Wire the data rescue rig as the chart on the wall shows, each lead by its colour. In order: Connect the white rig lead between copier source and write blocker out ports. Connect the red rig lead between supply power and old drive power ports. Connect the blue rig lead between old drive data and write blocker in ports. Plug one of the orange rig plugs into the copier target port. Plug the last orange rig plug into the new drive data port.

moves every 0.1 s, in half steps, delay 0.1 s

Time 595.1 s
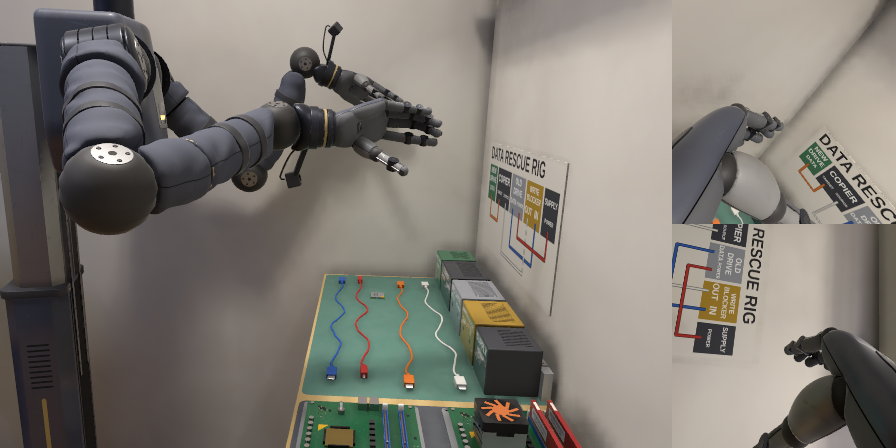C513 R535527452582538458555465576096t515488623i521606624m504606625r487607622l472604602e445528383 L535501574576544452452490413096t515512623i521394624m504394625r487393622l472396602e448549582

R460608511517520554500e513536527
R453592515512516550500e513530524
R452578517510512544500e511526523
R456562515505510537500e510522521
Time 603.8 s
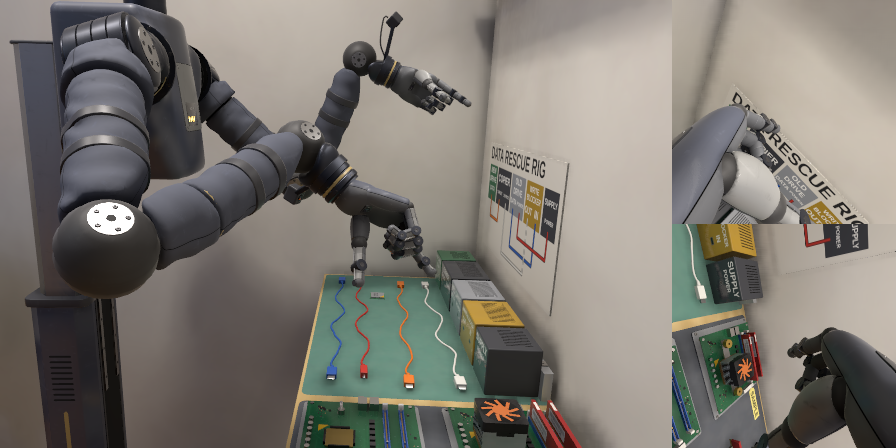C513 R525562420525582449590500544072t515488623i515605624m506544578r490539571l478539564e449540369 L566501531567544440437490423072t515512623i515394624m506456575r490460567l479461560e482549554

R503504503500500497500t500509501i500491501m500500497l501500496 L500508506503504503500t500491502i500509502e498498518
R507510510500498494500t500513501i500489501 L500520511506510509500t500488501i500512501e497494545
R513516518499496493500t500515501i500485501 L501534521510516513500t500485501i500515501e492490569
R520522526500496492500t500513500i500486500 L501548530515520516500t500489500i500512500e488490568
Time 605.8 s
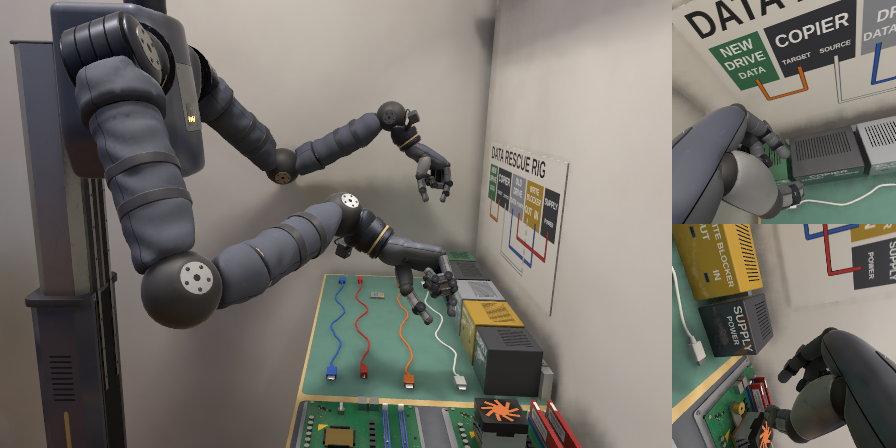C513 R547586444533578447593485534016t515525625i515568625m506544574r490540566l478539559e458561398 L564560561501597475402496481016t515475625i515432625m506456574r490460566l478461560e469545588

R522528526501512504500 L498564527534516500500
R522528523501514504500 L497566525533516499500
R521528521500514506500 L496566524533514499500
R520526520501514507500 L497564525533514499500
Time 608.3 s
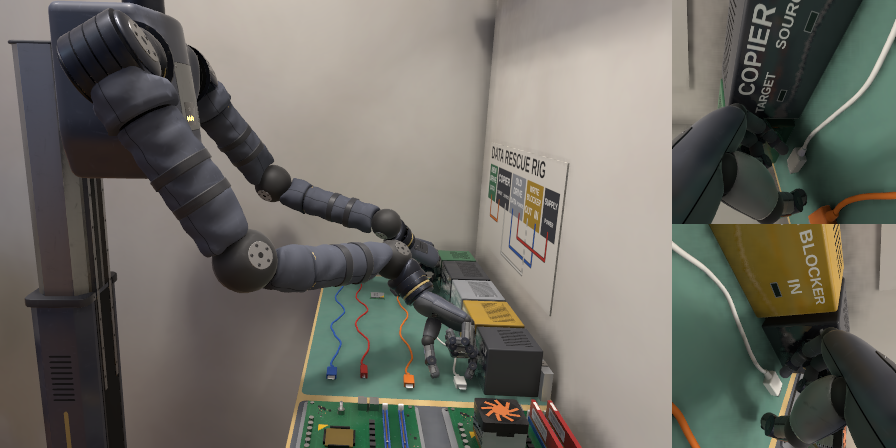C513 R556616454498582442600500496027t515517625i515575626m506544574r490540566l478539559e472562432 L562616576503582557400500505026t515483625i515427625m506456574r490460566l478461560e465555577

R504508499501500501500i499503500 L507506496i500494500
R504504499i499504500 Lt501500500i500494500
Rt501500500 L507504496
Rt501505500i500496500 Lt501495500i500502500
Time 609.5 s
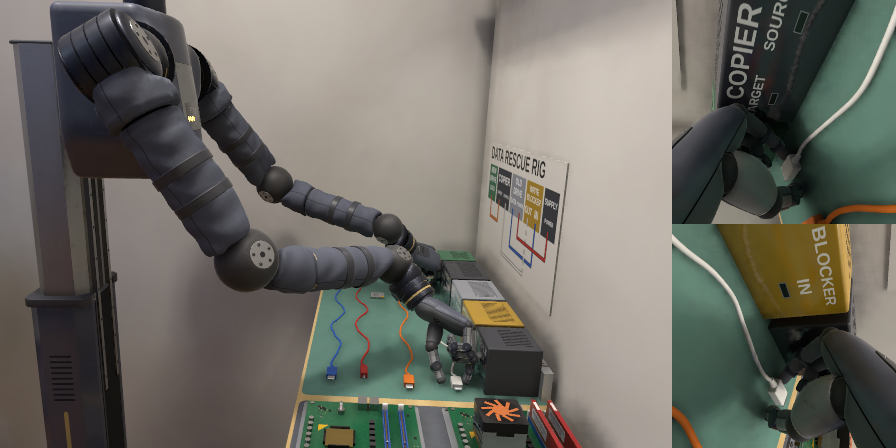C513 R557619454498582442600499495013t514526625i515566627m506543574r490540566l478539559e472562433 L563619576503582557400501504014t514475625i515434626m506456574r490460566l478461560e466555576

Rt501505500i502489499 Lt501495500i501507500
Rt500505500i501490499 Lt501495500i501508500
Rt501506498i502491497 Lt500495500i501508499
Rt502517494i504480492m500500498r500500498l500500498 Lt500499500
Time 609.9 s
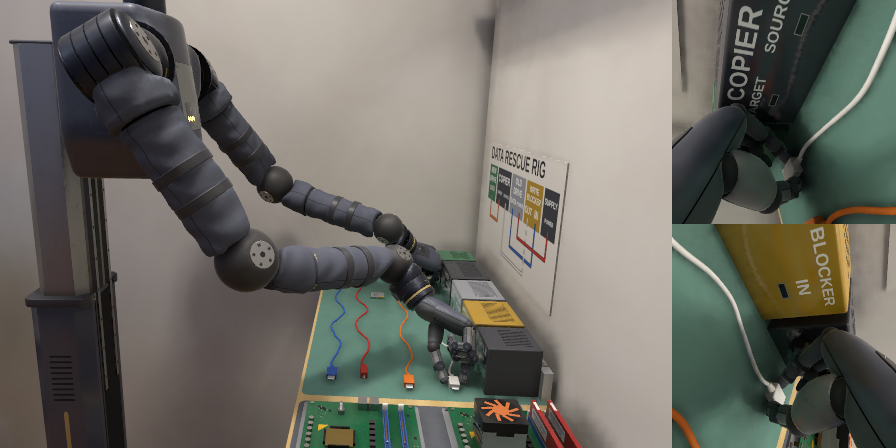C513 R557618454498582442600499495007t515530625i515560627m506544574r490540566l478539559e472562433 L564618575503582557400501505007t515469625i515438627m506456574r490460566l478461560e466555576

Rt503528488i506470485m500500497r500500497 Lt501488496i503515494m500500499r500500499l500500499
Rt503531487i506468483m500500497r500500497l501500497 Lt503477491i505526489m500500497r500500497l501500497
Rt504530487i506467483m500500497r500500497 Lt504468486i506532484
R497504500m500500497r500500497l501501498 L497504500500500503500i506531485m500500497r500500497l501499497
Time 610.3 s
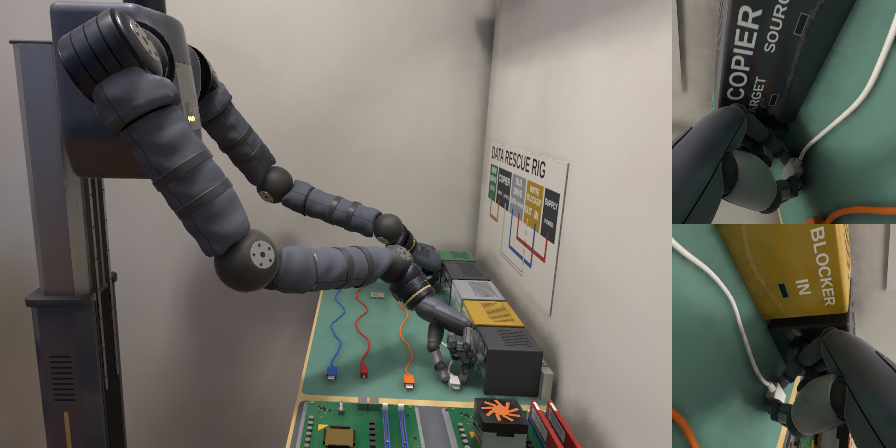C513 R557619453498582442600499495004t514532624i516558626m506544571r490540563l479539557e472562433 L564619575503582557400501505004t515468624i516441626m506456572r490460564l479461558e466555576

R497494500501494507500m500500497r500500497l501501498 L499496501499504507500m500500497r500500497l501500497
R497484503501488513500m500500497r500500497l500500498 L499486501496510513500m500500497
R500478503501482518500t505527489i506471486m500500497l500500498 L499478499491516520500t503473489i505529487m500500497r500500497l500500498
R500478506501476521500t503519493i504479491m500500497r500501497l500500498 L501474496491520525500t503477491i504525489m500500497l500500498
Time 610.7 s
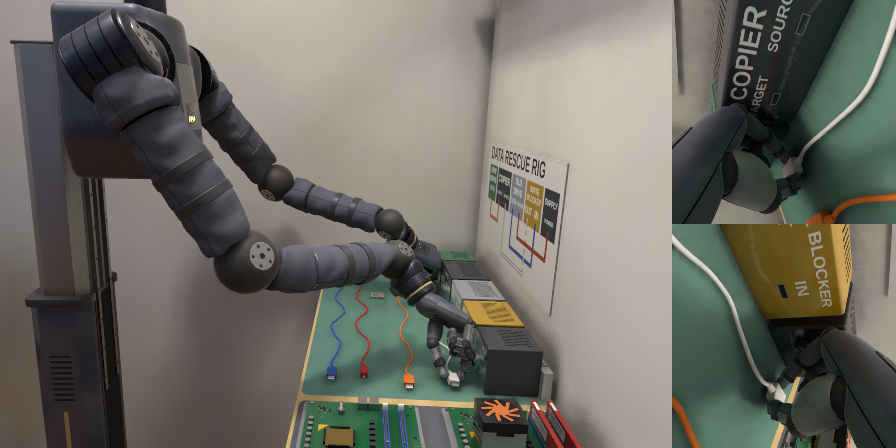C513 R557617454496582443600505502004t514532624i516558626m506544568r490540560l479540554e472562431 L563617575500583555401494510004t515467624i516441626m506456569r490460561l479461555e466554578

R500478508504472524500t503514496i503484494m500500497l500501498 L503474494490524527500t503474489i505528487m500500497r500499497l500500498
R500480508507470524500m500500497r500501498l500501498 L501474490487526527500t504471488i505530485m500500497r500499497l500499498
R501480510507470524500t503516495i501482493m500501498r500501499 L502474487484526527500t505470487i505532484m500500497
R500480514507470521500t503516495i502484494m500501498l500501499 L500476486483528525500m500499498r500499498l500499499
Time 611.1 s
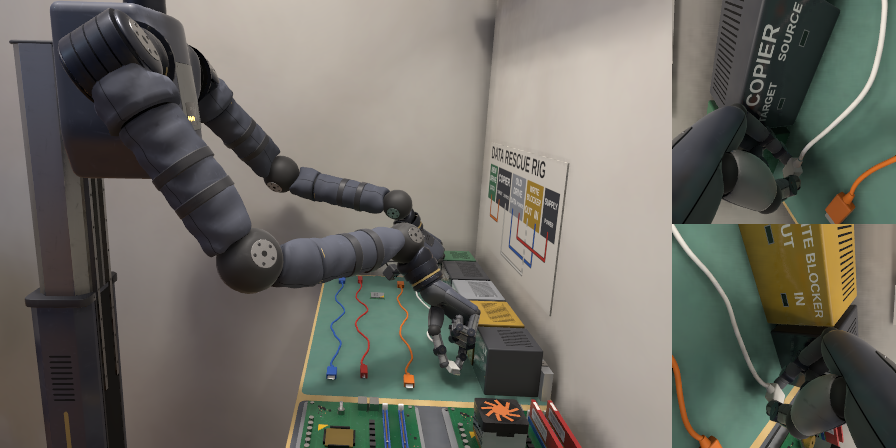C513 R556612456494583444595522523005t515531624i517558626m506544564r490541557l478541552e474560427 L563612574493587549407477528004t514467624i516441626m506456565r490459558l479460552e469549582

R500480517508470520500i502484494r499501499 L497476486483528523500m500499498l500499499
R497482520510470521500r499501499 L496478484481528518500r500499499
R497482523511468520500 L496478479480530514500t504477491i505525489r499499499l500499499
R498482524513468518500 L495482475480530514500t503485495i503517494
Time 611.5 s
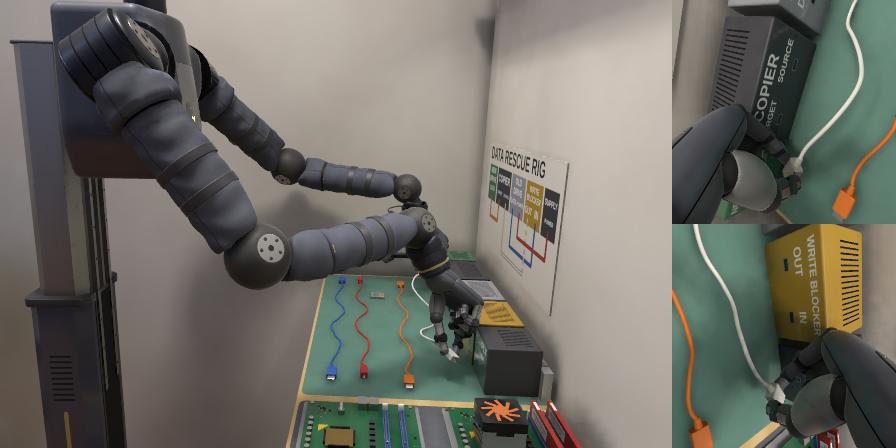C513 R556608460493585448582534545006t515531624i516558626m506545562r490542556l478542551e477558425 L562607570490591539420469551004t515467624i516441626m506455563r490458556l478459551e473544584

R498484524514468514500 L493482473480532508500t502486496i503516495r499498499
R500486525515470513500 L493484470479532504500r500499500
R497488528517468511500 L492488472480532500500t502484495i503518493
R496488532517468509500 L492490469482532496500t502485495i502515494
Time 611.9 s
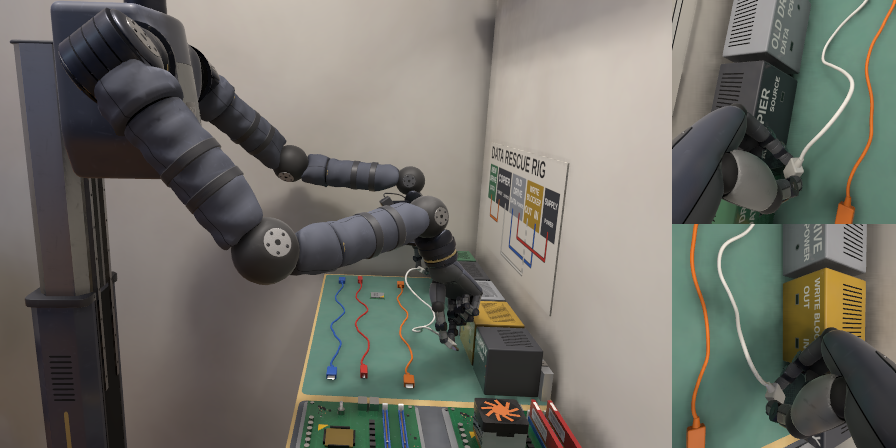C513 R556605466495590456565536567006t515531624i516558626m506545562r490542556l478542551e480556424 L561604563493596527436475573006t516469624i517441626m506455562r490457556l478458551e474543585

R497488534518468504500 L492494469483532491500
R498490535520468500500 L492496469485532487500
R497494537520468494500t503517495i503483494r500501500 L492500469486532483500
R495498538518468490500 L493502470487530479500
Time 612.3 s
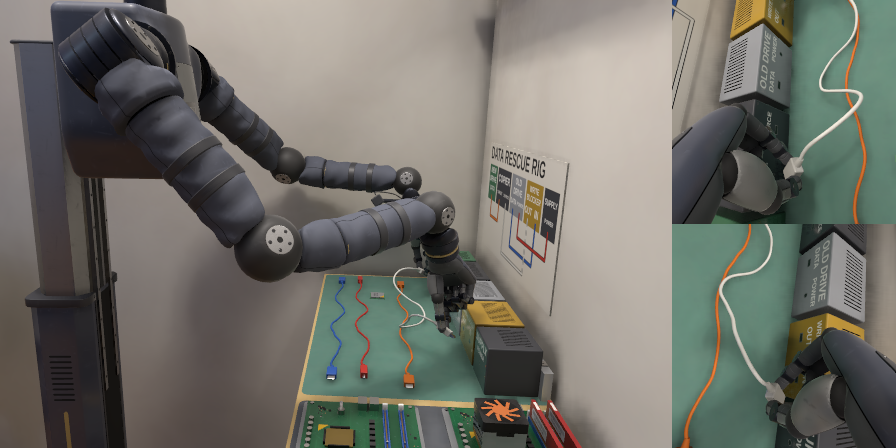C513 R556603474503595468545527585006t515531624i516558626m506545562r490542556l478542551e481555424 L560603556506599516455488588005t516469624i516441626m506455562r490457556l478458551e473544585

R495500538516470485500t503516495i502484494 L495504472490530479500
R497502537514472480500t503519494i502481492 L495506475493528476500
R498508535513474476500t503517495i502483493r500501499 L495510475496528473500
R500510534513476473500 L495514477499528473500t502483495i502517494
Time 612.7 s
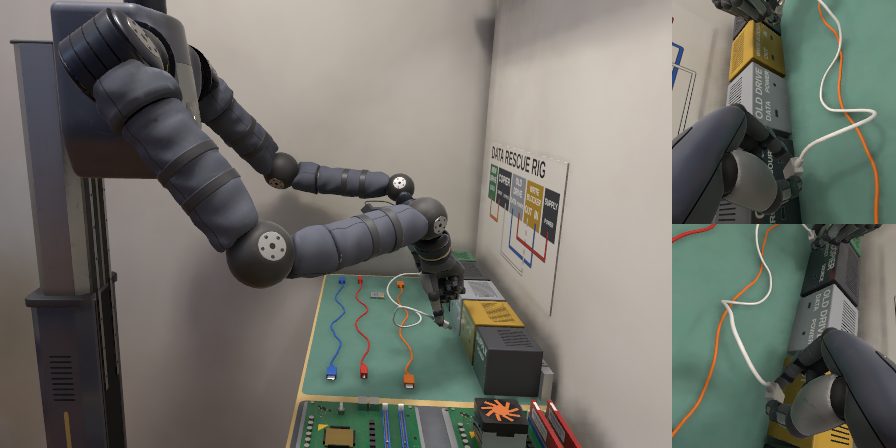C513 R556603483521596482527512595006t516531624i517558626m506545562r490543556l478542551e478557423 L559604549525597506474501597005t516469624i516441626m506455562r490457556l478458551e468547585

R498514530509478472500t503516495i501484494 L499514479500526472500t502485496i502515495
R500518525506480469500t503518495i501483494 L500516483502524470500
R503522520503482466500t503516495i501485494 L500520486503524472500t502485495
R504524516502484467500t502516495 L501520490504524473500
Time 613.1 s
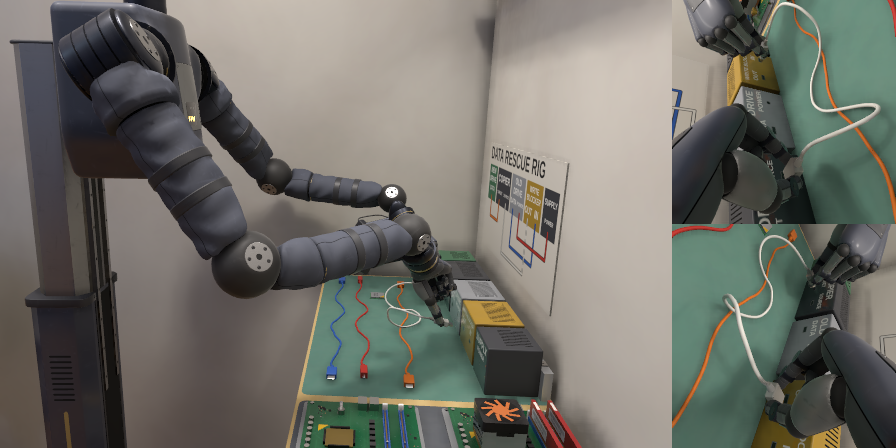C513 R557606489544590493513502599006t516531624i516558626m506545562r490544556l478542551e473560421 L560607545546589500494503600005t516469624i516441626m506455562r490457556l478458551e464551585

R506526511502488476500i502484494 L504524493504516479500
R510526507500494486500 L507524493504510487500
R507516504500498494500
R501506501 L501504499
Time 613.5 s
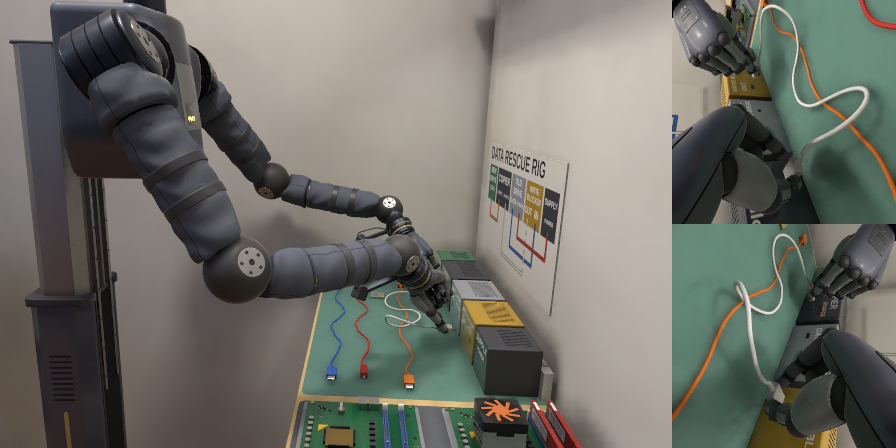C513 R559611492557582496506500600006t516531624i516558626m506545562r490544556l478542551e470562421 L561611543557582497505500600005t516468624i516441626m506455562r490457556l478458551e463554582

hold
hold
hold
L500500500
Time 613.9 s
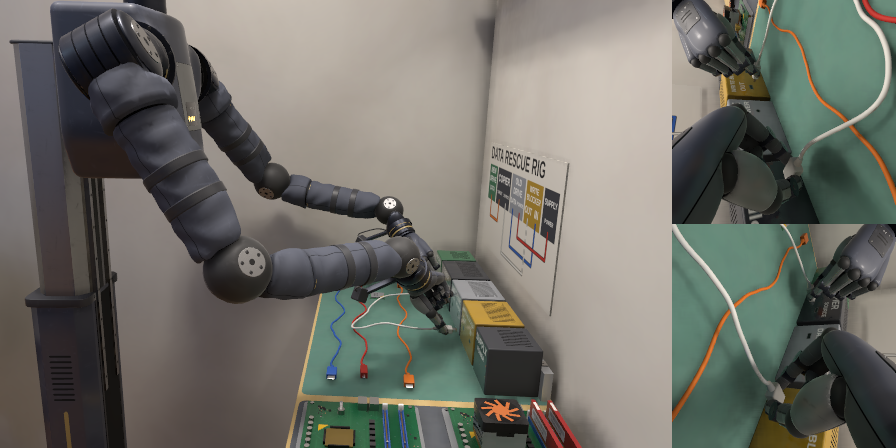C513 R559612492557582497506500600006t516531624i516558626m506545562r490544556l478542551e470562421 L561611543557582497505500600005t516468624i516441626m506455562r490457556l478458551e463554582

hold
R503498500500496497500 L504498499499500499500
R506496500500492494500 L509498494499502496500
R510496499500492494500 L511498494
R513498499 L514498497
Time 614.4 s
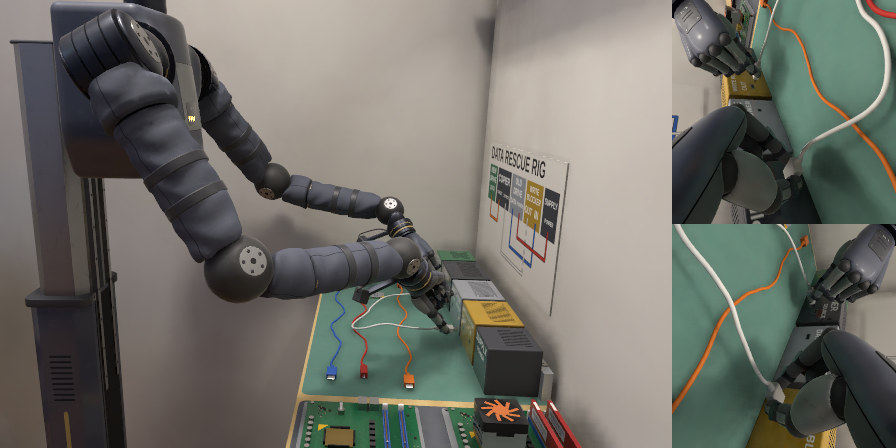C513 R559611492559581498503500600006t516531624i516559626m506545562r490544556l478542551e471561421 L562611543558581496506501600005t516468624i516441626m506455562r490457556l478458551e463554581

R516500499500498500500 L517498500500502500500
R517500500500496500500 L517500500500504500500
R517500497500492500500 L516500502500506500500
R516498496500490500500t500517495i503482494 L516500502500508500500t501484495i502517494
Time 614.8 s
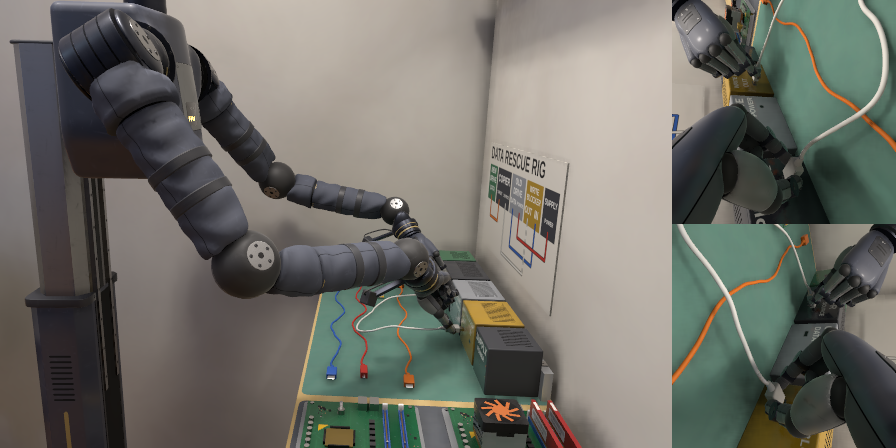C513 R562611492560580500500500600006t516531624i516559626m506545562r490544556l478542551e474559421 L565611542558581495507501600005t516468624i516441626m506455562r490457556l478458551e467553579

R516500493500492500500t498519493i504479492 L516500502500508500500t500481494i503521492
Rt498522492i505475490 Lt500478492i504524490
R513504496t497523491i504471487 Lt500475490i505526488
Rt497525490i504468485 L511502500t500473489i505529486
